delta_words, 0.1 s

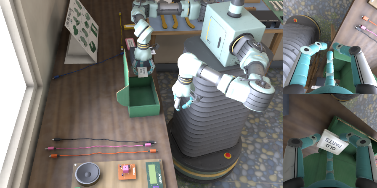R 37 970 1202, 0 100 1, 10 1 -99, 54, tips 0 -34 146, 31 18 146, -30 17 146. L 203 923 898, 0 100 0, -53 0 -85, 17, tips 0 17 147, 14 -8 147, -14 -8 146. Base. Camera 1892, 2 69 72, 100 -3 0

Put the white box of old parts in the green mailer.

R down 5 near 76 ccw 2 close 15t500507498i490495497m510495497 L right 0 open 1t500500500i500501500m500500500 B500500500
